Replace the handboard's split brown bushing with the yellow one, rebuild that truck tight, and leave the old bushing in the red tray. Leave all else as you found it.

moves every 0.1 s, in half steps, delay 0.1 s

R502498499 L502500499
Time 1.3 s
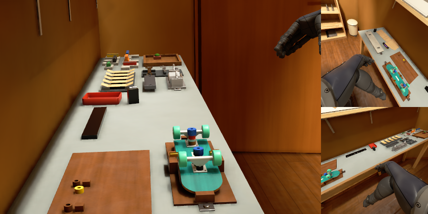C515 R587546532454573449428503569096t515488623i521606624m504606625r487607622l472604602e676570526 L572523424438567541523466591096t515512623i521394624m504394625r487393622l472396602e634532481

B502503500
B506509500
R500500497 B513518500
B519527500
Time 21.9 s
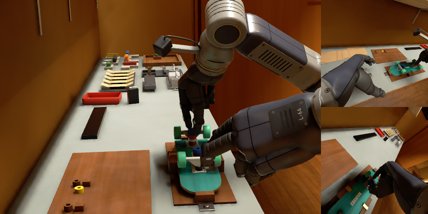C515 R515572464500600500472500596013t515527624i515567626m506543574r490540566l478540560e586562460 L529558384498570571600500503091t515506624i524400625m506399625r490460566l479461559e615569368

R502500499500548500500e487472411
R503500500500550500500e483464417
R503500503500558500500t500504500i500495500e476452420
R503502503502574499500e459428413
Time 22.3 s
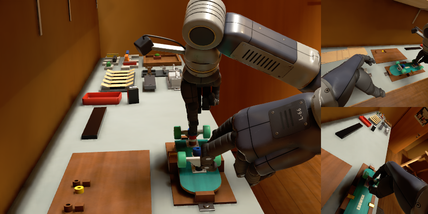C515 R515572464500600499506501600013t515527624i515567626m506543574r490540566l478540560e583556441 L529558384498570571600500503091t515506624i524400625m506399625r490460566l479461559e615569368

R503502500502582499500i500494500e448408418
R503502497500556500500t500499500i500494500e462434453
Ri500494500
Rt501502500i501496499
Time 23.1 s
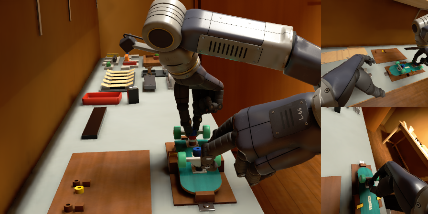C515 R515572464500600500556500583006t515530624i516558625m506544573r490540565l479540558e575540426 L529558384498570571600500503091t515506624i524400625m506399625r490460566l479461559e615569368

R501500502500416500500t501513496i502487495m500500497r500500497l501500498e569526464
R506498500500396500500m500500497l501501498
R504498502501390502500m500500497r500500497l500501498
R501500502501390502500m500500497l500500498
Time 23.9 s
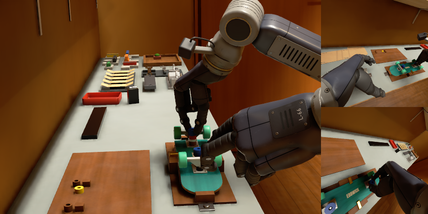C515 R515572464500600500430500572005t516532624i516559625m506544566r490541558l479540553e600559432 L529558384498570571600500503091t515506624i524400625m506399625r490460566l479461559e615569368

R504500502498390501500t499512497m500501497r499501498
R506500500498390501500
R506500500500392500500
R504500502500392500500e426480519
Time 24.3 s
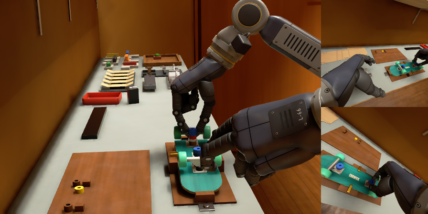C515 R515572464500600500400500496005t516533624i516560625m506545563r490542556l478541552e599563442 L529558384498570571600500503091t515506624i524400625m506399625r490460566l479461559e615569368

R504500502497392500500
R504498502497414500500
R504498505498442501500
R505500503500454500500
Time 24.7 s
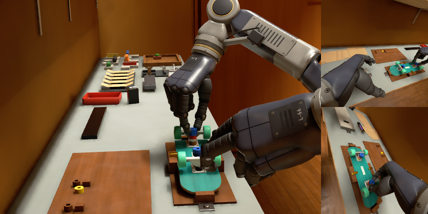C515 R515572464500600500430500429005t515533624i516560625m506545563r490542556l478541552e584558447 L529558384498570571600500503091t515506624i524400625m506399625r490460566l479461559e615569368

R504500502499456498500
R503498503499456498500e477494547
R501498504500460500500e496508581
R503500503500464500500e503510592
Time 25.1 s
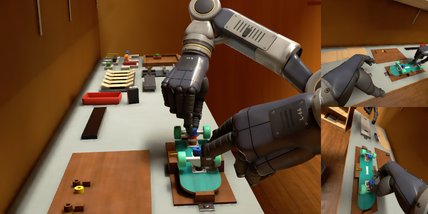C515 R515572464500600500458500409005t515533624i516560625m506545563r490542556l478541552e578556454 L529558384498570571600500503091t515506624i524400625m506399625r490460566l479461559e615569368

R506500500499466498500e501502584
R504500499499466498500e496494572
R503500500499466498500e493488565
R503498500500468500500e492484558
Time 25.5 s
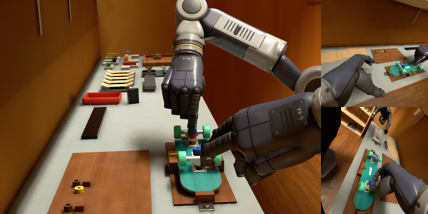C515 R515572464500600500484500401005t514532624i516559625m506545563r490542556l478541552e579557472 L529558384498570571600500503091t515506624i524400625m506399625r490460566l479461559e615569368

R503498497498458501500e486474563
R503498497498442501500e473458576
R503500500500432500500e465440578
R502500499500422500500e455422571
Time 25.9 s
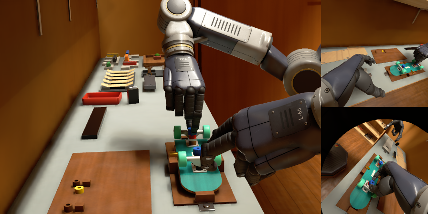C515 R515572464500600500519500402005t514532624i516559625m506545563r490542556l478541552e575551487 L529558384498570571600500503091t515506624i524400625m506399625r490460566l479461559e615569368

R502500499500414500500e443404557
R503498500499422498500t501508497i502491497r500501500e446406536
R503498500499456498500t500502499i500498499r500501500e468440518
R503498500500486500500t500499500i500501500r500499500
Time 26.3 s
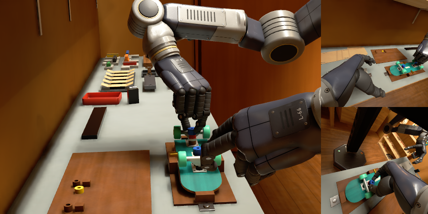C515 R515572464500600500572500430005t514532624i516559625m506545563r490542556l478541552e565532499 L529558384498570571600500503091t515506624i524400625m506399625r490460566l479461559e615569368

Rt499498500i499503500r500499500
R503496497500514500500t500497500i500503500
R503498497500556500500t500496500i500503500
R503498500500592500500t500497500i500503500e563550536
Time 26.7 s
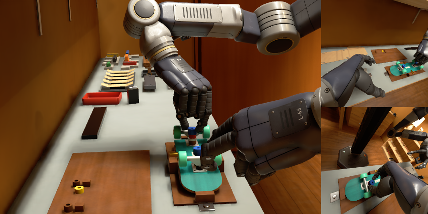C515 R515572464500600500573500431009t514529624i515562625m506545563r490541556l478541552e564530501 L529558384498570571600500503091t515506624i524400625m506399625r490460566l479461559e615569368

R503498500500606500500t500499500i499503500m500499504r500500503l500499502
R503496500500608500500r500499504l501497503
R502496499500608500500t501500500i500502500m500499508l500498505e585562506
R502496499501608502500i500501500m500500505r500499506l500500504
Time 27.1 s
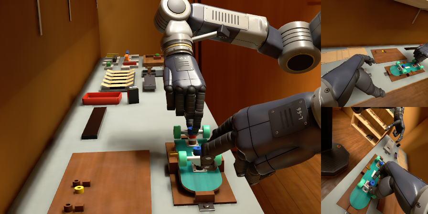C515 R515572464501600500505500400013t514527624i515566625m506544565r490541559l478540553e580543507 L529558384498570571600500503091t515506624i524400625m506399625r490460566l479461559e615569368

R503496497501608502500l501500503
R503496497498608501500m500500502r500500504l501500502
R502496499498608501500m500500502l500500502
R502498499500608500500m500500502r500500501l500500502
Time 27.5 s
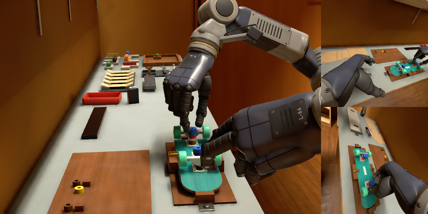C515 R515571464500600500429500429014t515527624i515567625m506544570r490540565l479539558e597556502 L529558384498570571600500503091t515506624i524400625m506399625r490460566l479461559e615569368

R502500499502608499500m500500502r500500501
R502502499502608499500m500500502e491514463
R502502499502608499500m500500502
R502502499502608499500
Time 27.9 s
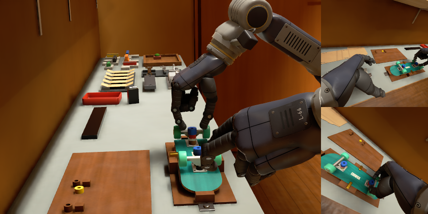C515 R515571464500600499400500505013t515527624i515567625m507543573r490540566l479539560e601562491 L529558384498570571600500503091t515506624i524400625m506399625r490460566l479461559e615569368

R502502499503608500500
R502500499503598500500e425476472
R500500497502566499500
R502500499502536499500
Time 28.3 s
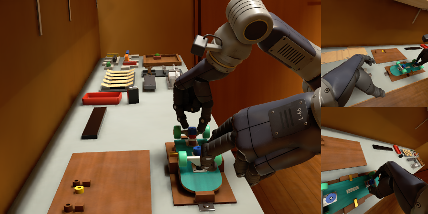C515 R515572465499600499434500575013t515527624i515567625m507543574r490540566l479539560e588560485 L529558384498570571600500503091t515506624i524400625m506399625r490460566l479461559e615569368

R502498499500524500500e483498475
R500496497500522500500e499512440
R502500499502522499500e509518418
R503502500502522499500e510514423
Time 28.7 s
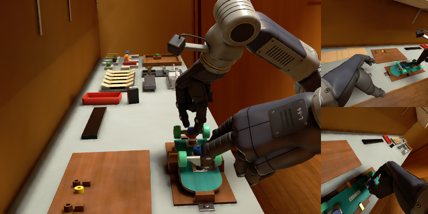C515 R515571464499600500453500588013t515527624i515567625m507543574r490540566l479539560e584560477 L529558384498570571600500503091t515506624i524400625m506399625r490460566l479461559e615569368

R503500500500522500500e506506434
R504500502500522500500e503500442
R503500503500524500500e500496445
R501500502500532500500e495490433
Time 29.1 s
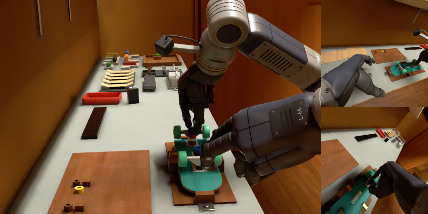C515 R515572464500600500469500595013t515527624i515567625m507543574r490540566l479539560e586562462 L529558384498570571600500503091t515506624i524400625m506399625r490460566l479461559e615569368

R500500500500542500500e490480416
R502500499500550500500e485470412
R503500500500552500500e480462419
R503500503500562500500t500504500i500496500e472446419
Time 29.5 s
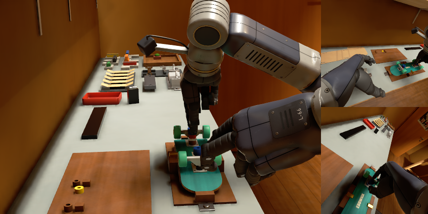C515 R515572464500600500500500600013t515527624i515567625m507543574r490540566l479539560e584557444 L529558384498570571600500503091t515506624i524400625m506399625r490460566l479461559e615569368

R503502503500578500500e455420412
R503502500502578499500i500496500e450412427
R503500497502544499500t500503500i501496500
Rt500503500i501496500
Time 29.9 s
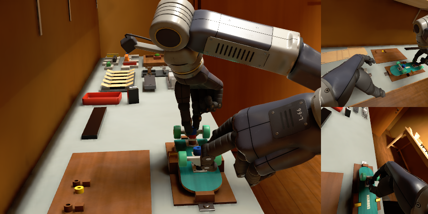C515 R515572464500600500551500586008t515530624i515563625m507543574r490540566l479539560e575542427 L529558384498570571600500503091t515506624i524400625m506399625r490460566l479461559e615569368

R504500505i500501500
Rt500499500i500499500
Rt500505498i500494498m500500499r500500499l500500499
Rt501510497i502488496m500500497r500500497l501500497
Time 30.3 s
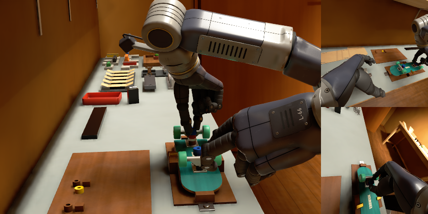C515 R515572464500600500555500583007t515531624i516562626m507544574r490540566l479539560e574540426 L529558384498570571600500503091t515506624i524400625m506399625r490460566l479461559e615569368

R501500502500468500500t501514496i502486495e526502475
R503500500498422501500m500500497r500500497l501501497e564520461
R504498499500398500500m500500497r500500497l501501497
R503498500500392500500m500500497e583562510
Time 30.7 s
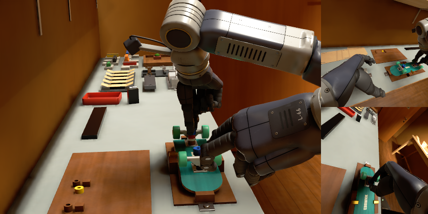C515 R515572464500600499520501598004t516533624i516560625m507544571r490540563l479539556e581542422 L529558384498570571600500503091t515506624i524400625m506399625r490460566l479461559e615569368

R501500502500390500500m500500497r500500497l500500498
R501500502501392502500m500500497r500500497l500500498
R501498502501392502500e551554562
R503498500500392500500m500500497r500501498l500501498
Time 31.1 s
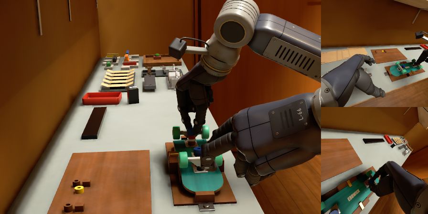C515 R515572464500600500441500581004t516533624i516560625m507544567r490540559l479540553e598556427 L529558384498570571600500503091t515506624i524400625m506399625r490460566l479461559e615569368

R502500499500392500500
R502500499500390500500t500511497m500500497r500501498
R503500500499390498500
R504500499499392498500m500501498r499501499l500501499e447492522
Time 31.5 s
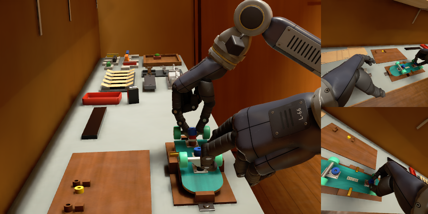C515 R515572464500600501401500510003t516534624i516560625m507544564r490541557l479541552e602563440 L529558384498570571600500503091t515506624i524400625m506399625r490460566l479461559e615569368

R503500497497392500500
R503500497497392500500
R504500499499410498500i503485496r500502499
R506500500499438498500e449478518
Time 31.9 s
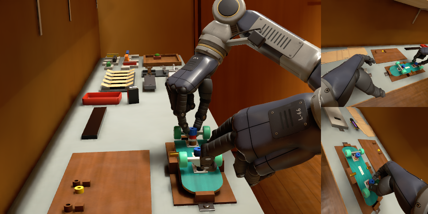C515 R515572464499600500423500436004t515534624i515561625m507545562r490541556l478542551e588560446 L529558384498570571600500503091t515506624i524400625m506399625r490460566l479461559e615569368

R506500500499454498500
R506500500499458498500
R506500500500458497500e475490535
R504498502500460497500e489506570
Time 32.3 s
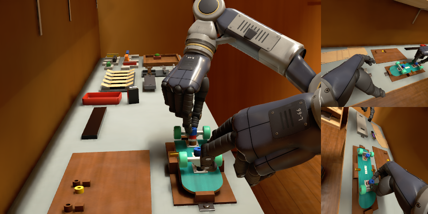C515 R514572464498600500452499412004t514534624i517561626m507545562r490543556l478542551e579556450 L529558384498570571600500503091t515506624i524400625m506399625r490460566l479461559e615569368

R504500502500462497500e500512592
R507502502500464497500e503504590
R507502502499466496500e499496578
R507502502499468496500t503510497e494490569
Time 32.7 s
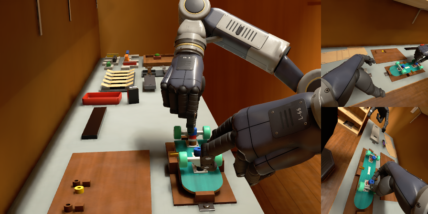C515 R514572464498600500479500402004t513534624i517561626m507545562r490543556l478542551e579557466 L529558384498570571600500503091t515506624i524400625m506399625r490460566l479461559e615569368

R507502502500466497500e491486563
R507502502500462497500t505510497e487478564
R505500503500446497500e478462575
R505500503500434497500t505512496i501487495e467442581
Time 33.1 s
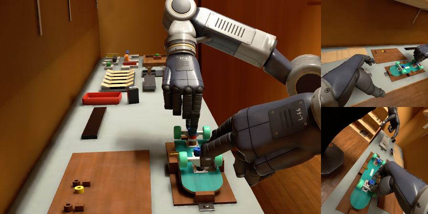C515 R514572463499600500509500400004t513533624i517560626m507545562r490543556l478542551e577554481 L529558384498570571600500503091t515506624i524400625m506399625r490460566l479461559e615569368

R507502505502426499500e460428577
R508502506503418497500e450410564
R507502508502416496500t503511497i502491497e443398547
R505500509502444496500t501504499i501497499e460422527
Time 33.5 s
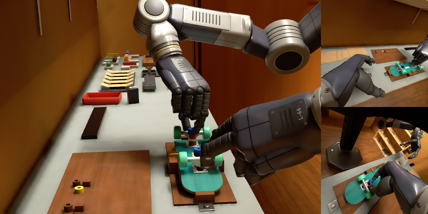C515 R515572463499600499564500423005t515532624i516559625m507545562r490543556l478542551e568539497 L529558384498570571600500503091t515506624i524400625m506399625r490460566l479461559e615569368

R505498509t500499500i500501500e484466512
R505498509502498499500t500498500i500502500e497490505
R504498510502506499500t500498500i499503500
R502498506503544500500t501497500i500504500
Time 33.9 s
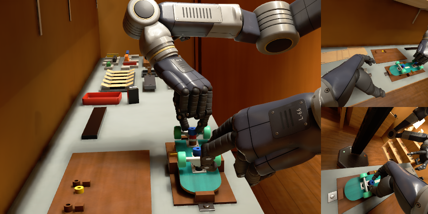C515 R515572464500600499576500435008t514529624i516561625m507545562r490543556l478542551e563529501 L529558384498570571600500503091t515506624i524400625m506399625r490460566l479461559e615569368

R501498502503586500500t500498500
R503496503500604500500i500504500m500500502r500499502l500499501
R503496503498608501500m500499506r500498504l500498504e582560524
R501496502500608500500r500499503l500499503
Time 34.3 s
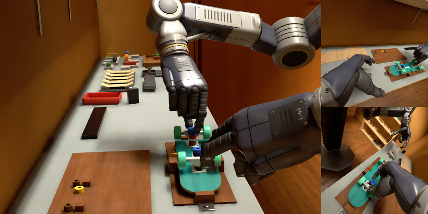C515 R515572464500600500521500402012t515528624i516565625m507545563r490542557l478541551e574539506 L529558384498570571600500503091t515506624i524400625m506399625r490460566l479461559e615569368

R502496499500608500500t500499500m499500506r500499506l501499505
R502496499500608500500m499500502
R502496499500608500500m500500502r500500504l500500503
R503498497500608500500m500500502r500500502l500500502
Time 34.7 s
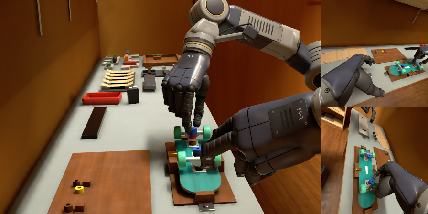C515 R515571465500600500442500419013t515527624i516567625m506544569r490541563l479540557e592552505 L529558384498570571600500503091t515506624i524400625m506399625r490460566l479461559e615569368

R503498497500608500500r500500502l500500502
R502498499500608500500m500500502l501499502e519530455
R502500499503608500500m500500502
R502502499502608499500m500500502r500499501
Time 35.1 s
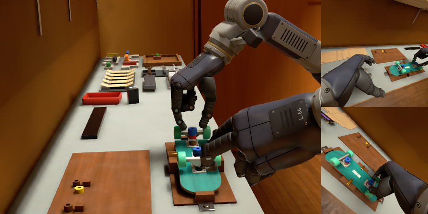C515 R515571465500600499401500488013t515527624i516567625m506544572r490541565l479539559e601561494 L529558384498570571600500503091t515506624i524400625m506399625r490460566l479461559e615569368

R502502499502608499500m500500502
R502502499502608499500e434484475
R502502499503604500500
R502500499503576500500
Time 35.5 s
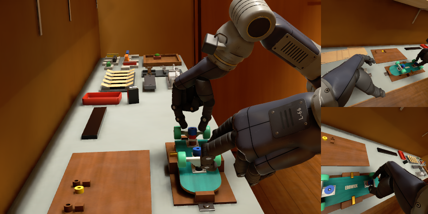C515 R515571465499600499424500565013t515527624i516567625m506544574r490540566l479539560e593561487 L529558384498570571600500503091t515506624i524400625m506399625r490460566l479461559e615569368

R502500496502542499500
R502500499500526497500
R499496498500522500500e492506454
R502498499500520500500e510520420
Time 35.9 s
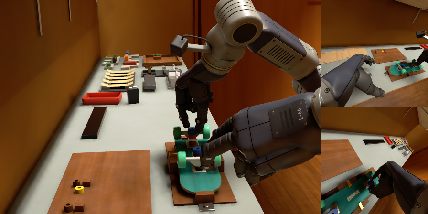C515 R515571464499600500450500587013t515527624i516567625m506544574r490540566l479539560e584558482 L529558384498570571600500503091t515506624i524400625m506399625r490460566l479461559e615569368

R504502499502520499500e513516420
R504502502502522499500e506508434
R504502502500522500500e501502441
R503500500500522500500e500498445
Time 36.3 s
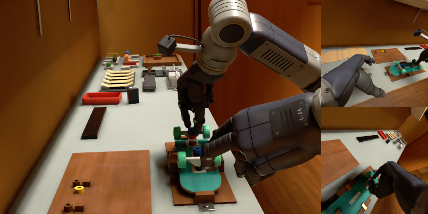C515 R515572464500600500465500594013t515527624i516567625m506544574r490540566l479539560e586562466 L529558384498570571600500503091t515506624i524400625m506399625r490460566l479461559e615569368

R501498502500526500500e497492442
R501500502500538500500e493484424
R500500500501548502500e486474414
R502500499500550500500e482466415
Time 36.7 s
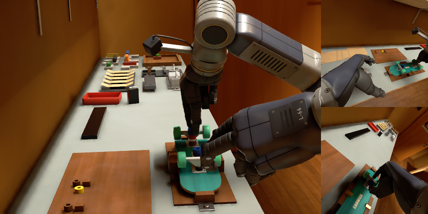C515 R515572465500600500490500599013t515527624i516567625m506544574r490540566l479539560e585560452 L529558384498570571600500503091t515506624i524400625m506399625r490460566l479461559e615569368

R503500500500554500500t500503500i499497500e476456420
R503502503500570500500t501504500i500496500e464434415
R503502503500586500500t500504500i500496500e448408415
R504502499502564499500t500499500i500495500e457424444
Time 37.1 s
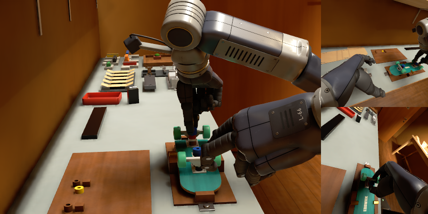C515 R515572464500600500538501592010t515529624i515564625m506544574r490540566l479539560e580550433 L529558384498570571600500503091t515506624i524400625m506399625r490460566l479461559e615569368

R503500500i500495500
R503500503500504500500i500495500
Rt501503500i501497499
Rt501509498i501493497m500500498r500500498l500501498
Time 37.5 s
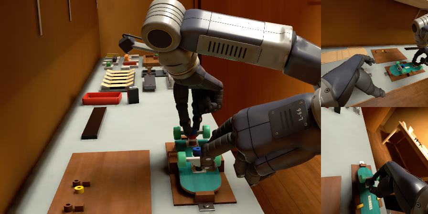C515 R515572464500600500556500583009t515528624i515560626m506544574r490540566l479539560e574540426 L529558384498570571600500503091t515506624i524400625m506399625r490460566l479461559e615569368

Rt501514496i502488495m500500497r500500497l501500497
R501498502t501511497i502490496
R501498502500466500500i502489496m500500497r500500497l501500497e526506478
R503498500500422500500t502510497m500500497r500500497e564524463
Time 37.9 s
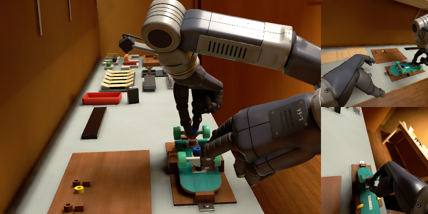C515 R515572464500600500553500585005t515531624i516559625m507544571r490540563l479539557e574540426 L529558384498570571600500503091t515506624i524400625m506399625r490460566l479461559e615569368

R506498500500398500500t501512497i502488496m500500497l500500498
R504498502500392500500m500500497r500500497l500500498e583562510
R501498502500392500500m500500497l500500498
R501500502500392500500m500500497r500501497l500501498e564562550
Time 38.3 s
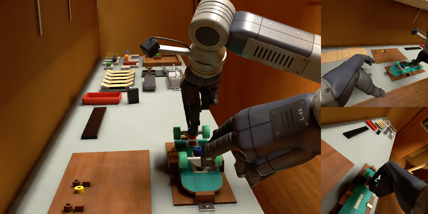C515 R515572464500600500479501598005t516531624i517559625m507544567r490540560l479539554e590549423 L529558383498570571600500503091t515506624i524400625m506399625r490460566l479461559e615569368

R503500500501392502500m500500497l500501498
R503498500498390501500
R504500502497390500500t499511497m500501498r499501499l500501499
R504500502500392500500
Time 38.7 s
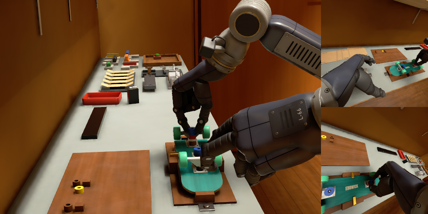C515 R515572464501600500413501550005t516532624i517560625m507544564r490541557l479540552e602561434 L529558384498570571600500503091t515506624i524400625m506399625r490460566l479461559e615569368

R504500502500392500500
R504500502497392500500m500500499r500501499l500501499
R504500502497392500500e430480521
R504500502497392500500
